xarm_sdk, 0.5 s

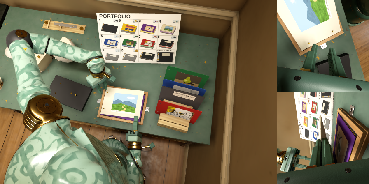R 321 126 856, 61 79 -4, 16 -17 -97, 1. L 263 336 918, -17 -29 -94, -97 -12 21, 24. Base. Camera 212 -58 2019, 17 24 -96, 82 -58 0
right.set_servo_cartesian([321.5, 125.9, 856.4, -92.2, -13.1, -37.1])
right.set_gripper_position(6)
left.set_servo_cartesian([262.8, 335.5, 918.2, 167.3, -15.4, -79.7])
left.set_gripper_position(185)
base.move(0.0, 0.0, 0.0)

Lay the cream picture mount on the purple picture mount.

right.set_servo_cartesian([321.5, 125.5, 854.8, -92.2, -13.1, -37.1])
right.set_gripper_position(160)
left.set_servo_cartesian([271.7, 330.8, 925.9, 167.3, -15.4, -78.7])
